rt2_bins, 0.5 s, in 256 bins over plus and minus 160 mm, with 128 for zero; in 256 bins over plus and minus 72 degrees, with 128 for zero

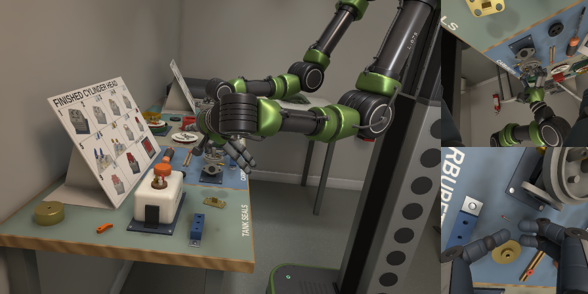R 529 36 30, 21 17 -96, 78 56 27, 10, tips 0 -14 129, 12 13 131, -12 13 131. L 515 253 144, -9 -68 -73, 86 -42 28, 126, tips 0 103 127, 12 -103 129, -12 -103 128. Base. Camera 480 1009 426, 4 -94 -34, -99 -7 9

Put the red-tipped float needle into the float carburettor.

0 128 128 112 120 141 127 235 128 128 128 128 128 128 128 128 128 128 128 128 128 128 128 0 128 128 128 128 128 128 128 128 128 128 128 128
